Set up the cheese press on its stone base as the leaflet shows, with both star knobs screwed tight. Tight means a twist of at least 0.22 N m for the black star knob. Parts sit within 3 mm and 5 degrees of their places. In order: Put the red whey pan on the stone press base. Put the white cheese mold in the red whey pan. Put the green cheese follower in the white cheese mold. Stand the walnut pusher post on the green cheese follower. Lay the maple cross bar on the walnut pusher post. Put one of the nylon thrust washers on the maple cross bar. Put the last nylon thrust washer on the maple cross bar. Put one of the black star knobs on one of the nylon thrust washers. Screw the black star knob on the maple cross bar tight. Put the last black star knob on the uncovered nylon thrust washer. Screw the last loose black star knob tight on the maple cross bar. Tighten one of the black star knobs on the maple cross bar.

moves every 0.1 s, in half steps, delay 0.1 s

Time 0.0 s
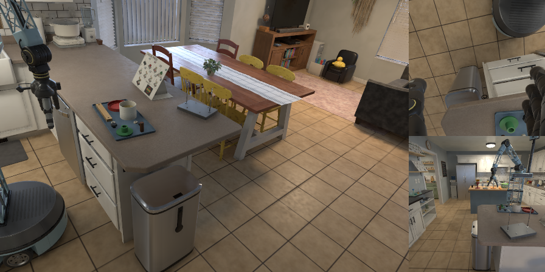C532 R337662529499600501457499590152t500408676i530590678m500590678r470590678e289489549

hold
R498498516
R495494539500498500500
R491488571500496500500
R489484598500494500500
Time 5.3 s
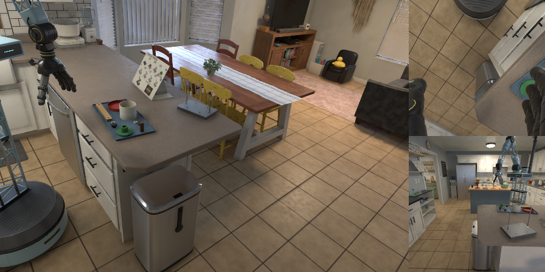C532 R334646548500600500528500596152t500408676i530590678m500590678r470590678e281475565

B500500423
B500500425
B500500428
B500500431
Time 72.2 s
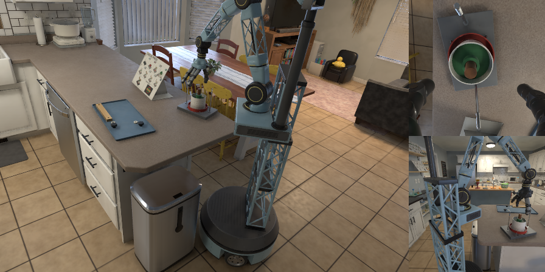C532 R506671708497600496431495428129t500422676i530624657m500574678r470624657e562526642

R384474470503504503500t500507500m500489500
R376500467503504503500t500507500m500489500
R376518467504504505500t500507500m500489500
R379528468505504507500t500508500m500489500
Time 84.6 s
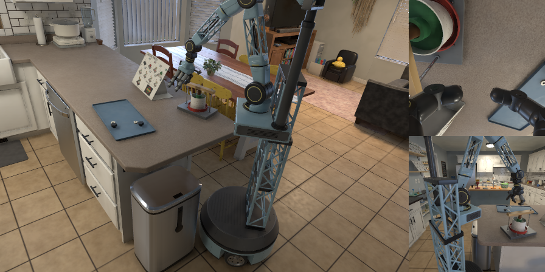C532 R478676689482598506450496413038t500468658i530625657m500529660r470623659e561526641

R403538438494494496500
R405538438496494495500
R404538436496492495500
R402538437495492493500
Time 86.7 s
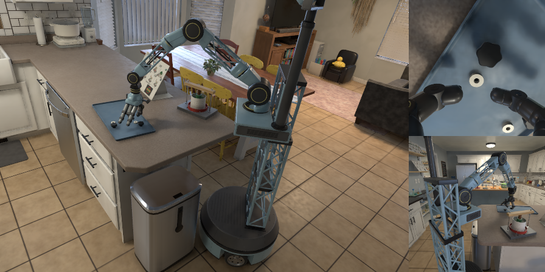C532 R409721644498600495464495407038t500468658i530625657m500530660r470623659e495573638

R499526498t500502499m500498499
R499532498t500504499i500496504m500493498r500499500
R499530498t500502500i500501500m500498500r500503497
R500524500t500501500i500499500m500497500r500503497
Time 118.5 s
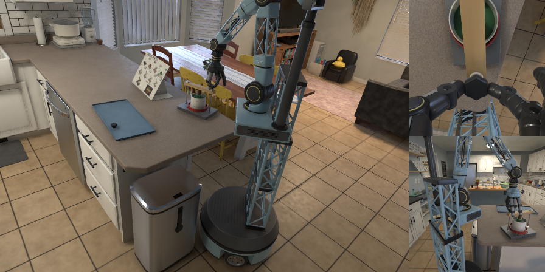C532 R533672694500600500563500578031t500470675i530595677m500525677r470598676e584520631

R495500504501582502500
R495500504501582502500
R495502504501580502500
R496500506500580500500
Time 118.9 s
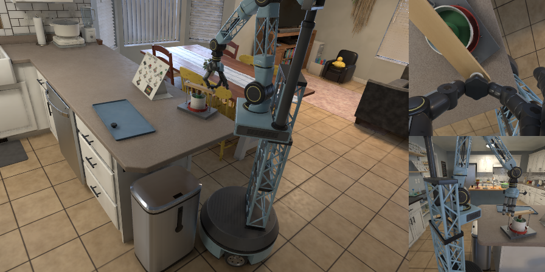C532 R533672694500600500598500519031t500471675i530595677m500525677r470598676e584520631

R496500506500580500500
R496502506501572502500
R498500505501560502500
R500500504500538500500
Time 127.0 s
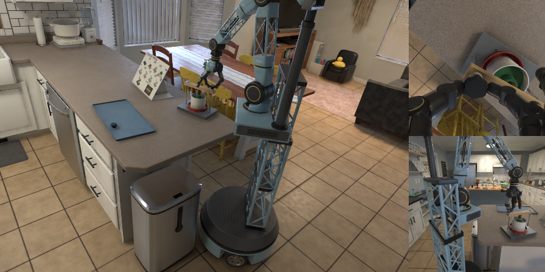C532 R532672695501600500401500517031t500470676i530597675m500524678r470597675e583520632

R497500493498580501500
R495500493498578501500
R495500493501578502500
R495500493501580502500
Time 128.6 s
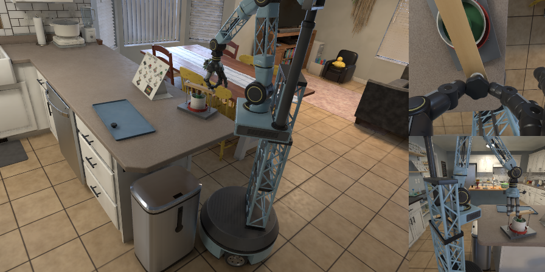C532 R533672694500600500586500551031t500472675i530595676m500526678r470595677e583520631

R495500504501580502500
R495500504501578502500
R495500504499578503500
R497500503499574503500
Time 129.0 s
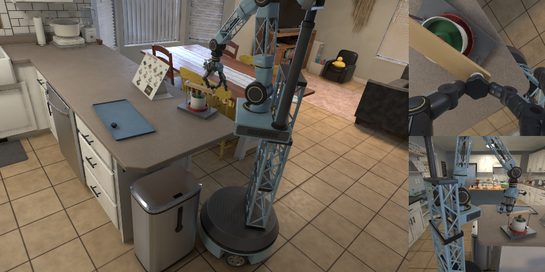C532 R532672694500600500600500493031t500472675i530595676m500526678r470595677e583520630

R497500503500564500500
R499500503500544500500
R499500503501520502500m500479492
hold
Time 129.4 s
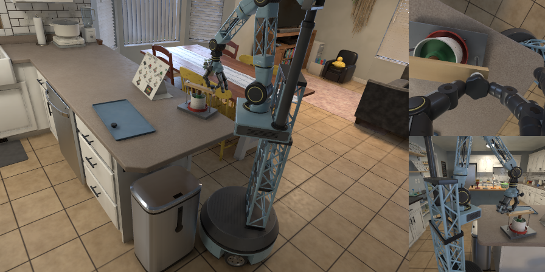C532 R532672694501600500588499453031t500472675i530595676m500526678r470595677e582520631

hold
hold
R499500503500496500500t500506498m500489497
R499500503500494500500t500499500m500499500
R499500503500486500500m500501500
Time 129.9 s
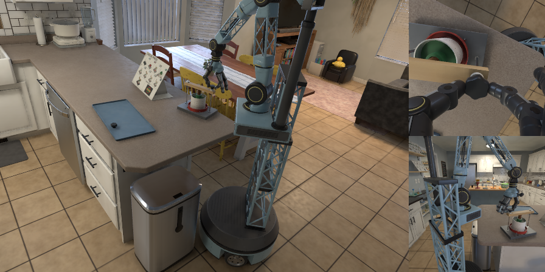C532 R532672694500600500588500453031t500471675i530595676m500526678r470595677e582520630

R501500502501476502500t500499500
R501500502501452502500t500499500
R501500502502430499500m500500499
R498500501502420499500t500495500i500502499m500504500r500502499
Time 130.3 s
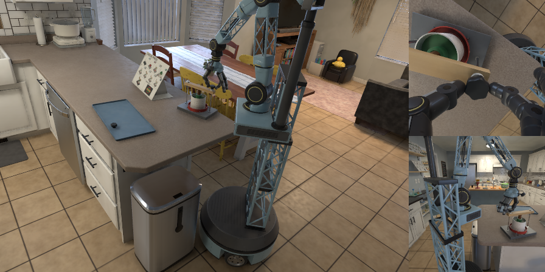C532 R532672694500600500596500472035t500470675i530595676m500528678r470595677e583520630

R498500501500418500500t500493500i500515492m500506500r500516491
R500500500500420500500t500495500i500520489m500505500r500517491
R500500500501420497500t500498500i500520488m500503500r500516490
R500500500501420497500i500514490m500501500r500515489
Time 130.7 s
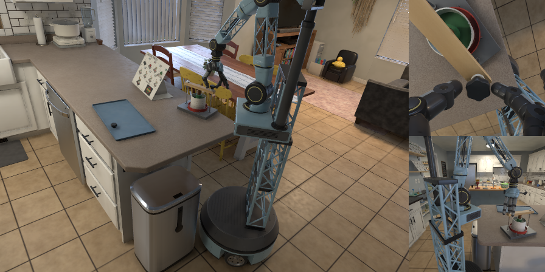C532 R532672694500600500594500533046t500464676i530607670m500534678r470607670e583520631

R500500500500420500500i500510492m500499500r500513490
R501500502500420500500i500507494r500510492
R500500500500420500500
R498500501500420500500
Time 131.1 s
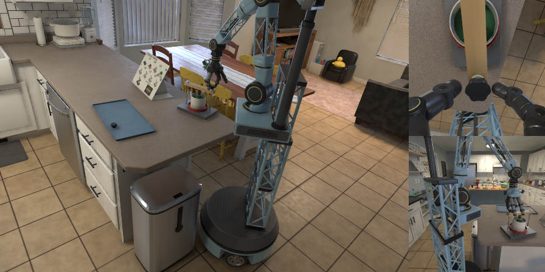C532 R532672694500600500558500582046t500464676i530622659m500534678r470623659e583520631

R500500500500420500500
R500500500500420500500
R500500500502420499500
R498500501501420497500
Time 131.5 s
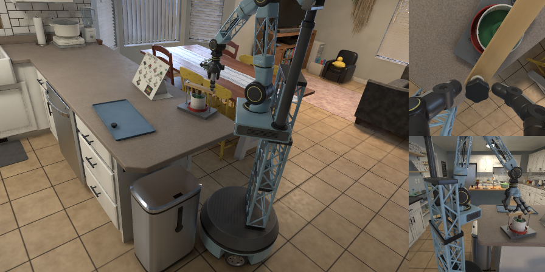C532 R532672694500600500500500600046t500464676i530624657m500534678r470624657e583520631

R500498500499420498500
R500500500500420500500
R500500500500420500500
R499500498500420500500
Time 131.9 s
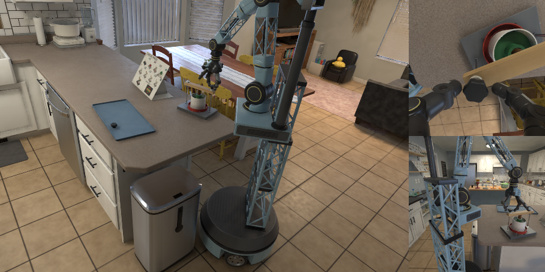C532 R532672694500600500442500581046t500464676i530624657m500534678r470624657e583520631

R499500498502420499500
R502500499502420499500
R502500499499420498500
R500500500499420498500
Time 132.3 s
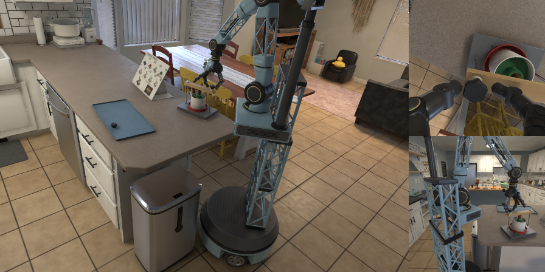C532 R532672694500600500405500533046t500464676i530624657m500534678r470624657e583520631

R498500501500420500500
R500500500500420500500
R502500499502422499500
R500500500502422499500
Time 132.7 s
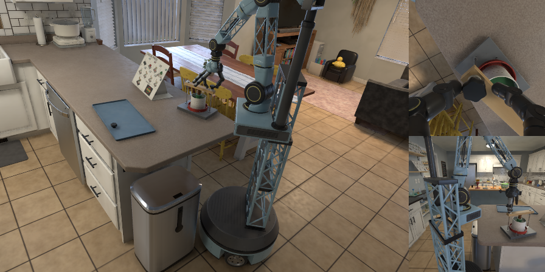C532 R532672694500600500402500479046t500464676i530624657m500534678r470624657e583520631

R500498500500420500500
R500500500499420498500
R500500500501420497500
R500500500502420499500
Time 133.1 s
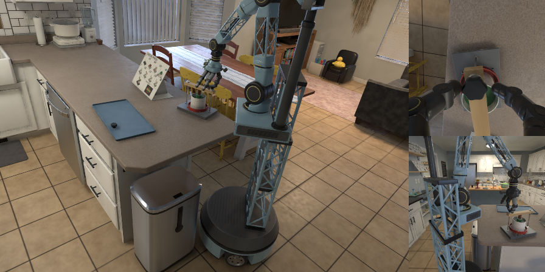C532 R532672694500600500438500422046t500464676i530624657m500534678r470624657e583520631

R502500499500420500500
R502500499500420500500
R500500500500420500500
R500500500502426499500
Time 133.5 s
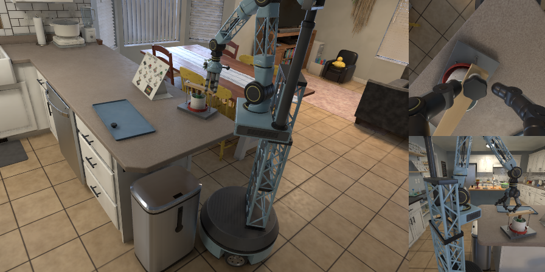C532 R532672694500600500494500400046t500464676i530624657m500534678r470624657e584520631

R500500500502436499500
R500500500500456500500
R501500502500482500500
hold
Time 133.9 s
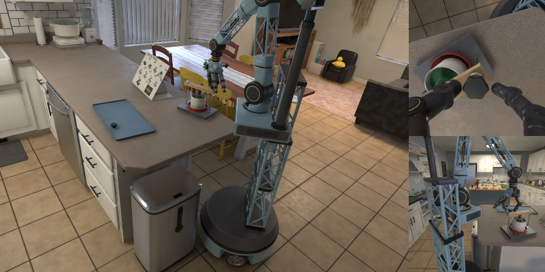C532 R532672694500600500541500409046t500464676i530624657m500534678r470624657e584520631

R500500500
hold
Rt500503500m500497500
R500500500500502500500t500506500m500493500
R498498501500506500500t500510500m500495500
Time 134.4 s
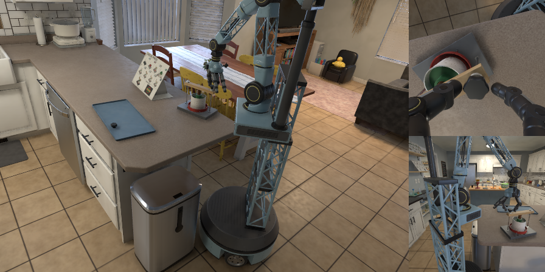C532 R532672694500600500542500409043t500465676i530624657m500532678r470624657e584520631

R499498503500508500500t500504500m500495500
R501500502500514500500t500499500m500495500
R500500500500524500500t500502499m500497499
R500500500500540500500t500507498i500496503m500491497r500496504
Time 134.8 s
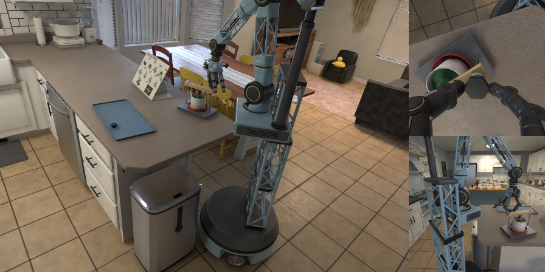C532 R532672694500600500533500406035t500469676i530624657m500527678r470624657e584520631

R500500500498562501500t500513497i500493506m500485495r500493506
R499500498498576501500t500515496i500492506m500481494r500493506
R499500498500578500500i500492506r500492506
R499500498500578500500i500492506m500481494r500492506
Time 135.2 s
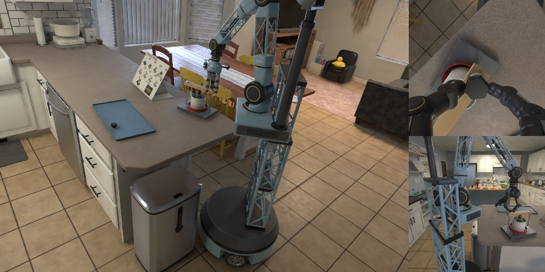C532 R532672694500600500486500401031t500471676i530617663m500525677r470618663e583520631

R499500498498580501500i500492505r500492506
R499500498498580501500i500492505m500482494r500492505
R498500496500580500500i500492505r500492505
R498500496500578500500i500492505r500494504
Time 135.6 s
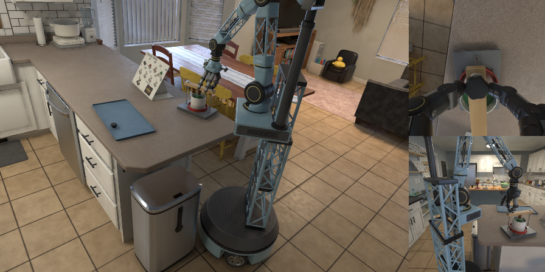C532 R532672695500600500431500427031t500471676i530607670m500525678r470608670e583520632

R498500496499578503500i500492505r500493504
R498500496499580503500i500492504r500496502
R498500494498580501500
R496500495498578501500r500498501
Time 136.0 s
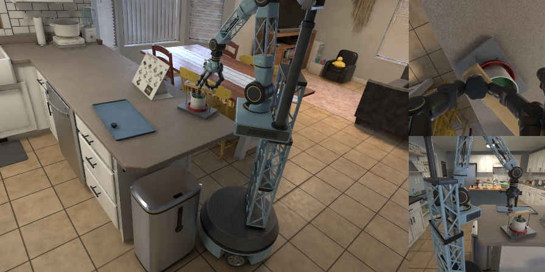C532 R532672695500600500402500480031t500470676i530598675m500525678r470601674e583520631

R496500495500578500500i500498501r500497501
R496500495501580502500
R496500495499580503500
R496500495499578503500m500483494r500496501
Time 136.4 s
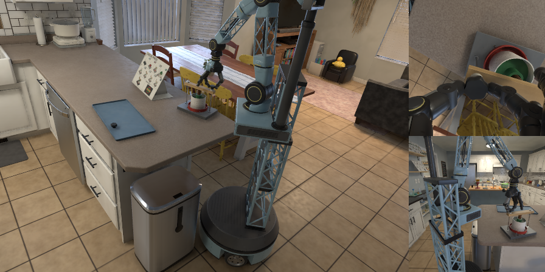C532 R532672695500600500408500539031t500470676i530595676m500525678r470598675e583520631

R494500496501578502500
R494500496501580502500
R494500496499580503500
R494500496499578503500
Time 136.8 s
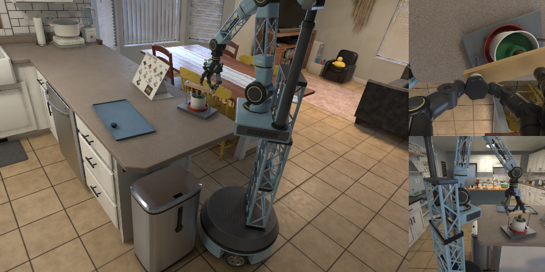C532 R533672695500600500447500585031t500471676i530595676m500525678r470594676e583520631

R492500497501578502500
R492500497500580500500
R493500499500580500500
R494500500501578502500
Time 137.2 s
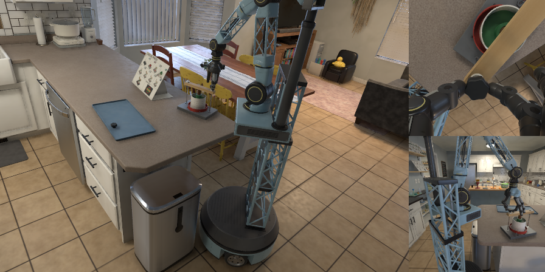C532 R533672694501600500505500600031t500472676i530595676m500526678r470594676e582520631

R494500500501578502500
R494500500501580502500
R494500500501580502500
R494500500501580502500
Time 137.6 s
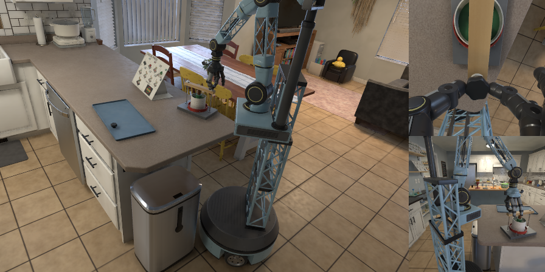C532 R533672694500600500561500579031t500472676i530595676m500526678r470594676e582520631

R494500502501578502500
R494500502500578500500
R496500502500580500500m500480493
R496500502501580502500
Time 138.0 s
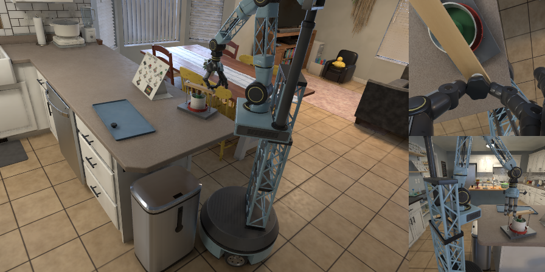C532 R532672694501600500595499530031t500472675i530595676m500527678r470594676e582520630

R498500501501578502500
R498500501499576503500
R498500501499568503500
R500500500500556500500
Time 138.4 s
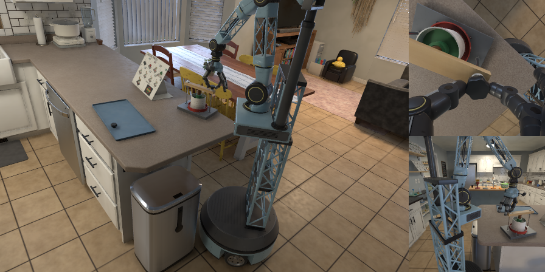C532 R532672694500600500596500472031t500472676i530595676m500527678r470594676e582520630

R500500500500532500500
hold
Rt500510497i500499500m500483495
R500500500500500500500t500506498m500489497r500500501
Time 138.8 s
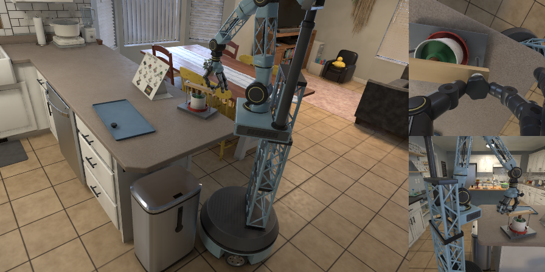C532 R532672694500600500588500453031t500472676i530595676m500526678r470594676e582520630

Rt500505499m500491498
hold
Rt500504499m500493498
R500502500500498500500t500502499m500498499
R500502500500496500500t500500499m500500499r500500499
R500500500500488500500m500501500
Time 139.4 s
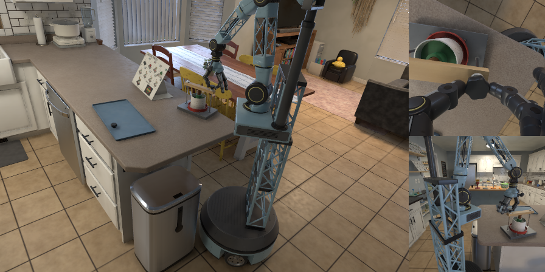C532 R532672694500600500589500454033t500471676i530594676m500527678r470594677e582520630

R500500500500476500500t500499500
R500500500500452500500t500499500m500501500r500501500
R500500500500430500500t500497500m500503500
R501500502502422499500t500494500i500510495m500505500r500510495
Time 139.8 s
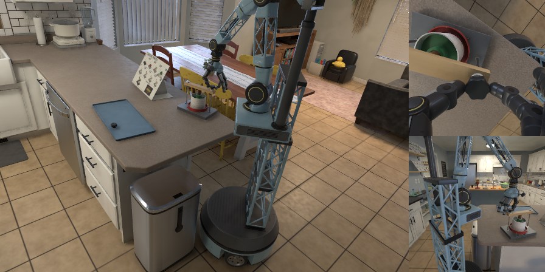C532 R532672694500600500596500473036t500470676i530594676m500529678r470594676e582520630

R499500503502420499500t500495500i500517491m500505500r500519489
R498500501500420500500i500517491m500502500r500520488
R500500500500420500500i500516489r500519488
R500500500500420500500i500514489
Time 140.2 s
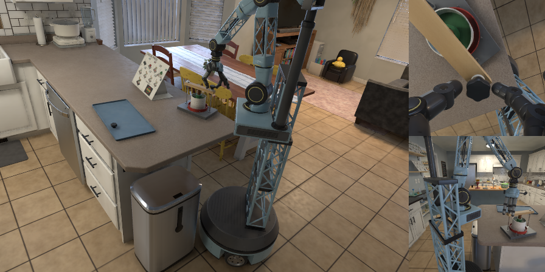C532 R532672694500600500594500533046t500465676i530609669m500534678r470611667e582520631

R500500500500420500500i500511491r500508494
R500500500500420500500r500504496
R500500500502420499500
R500500500502420499500i500502499
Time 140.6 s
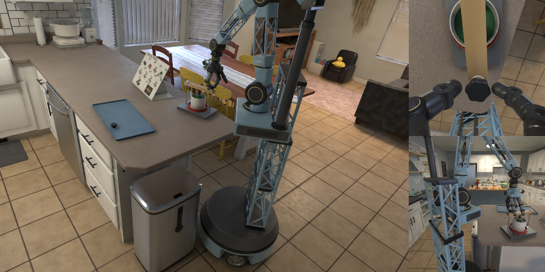C532 R532672694500600500558500582046t500464676i530622658m500534678r470623659e582520631

R500500500499420498500i500502499
R498500501499420498500r500501499
R498500501500420500500
R500498500500420500500
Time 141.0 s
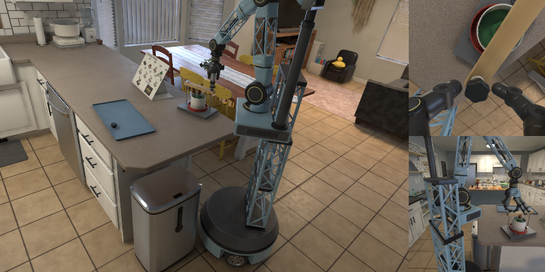C532 R532672694500600500500500600046t500464676i530625657m500534678r470624657e582520631

R502498499502420499500
R500500500502420499500
R499500498500420500500
R500500500499420498500
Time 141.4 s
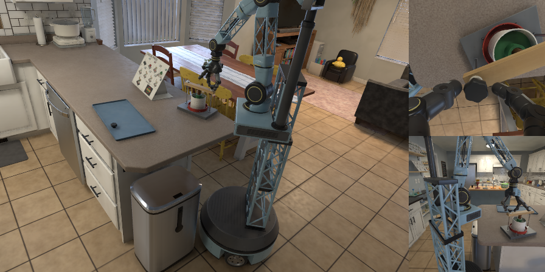C532 R532672694500600500442500581046t500464676i530625657m500534678r470624657e583520631

R500500500499420498500
R500500500500420500500
R500500500500420500500
R500500500502420499500
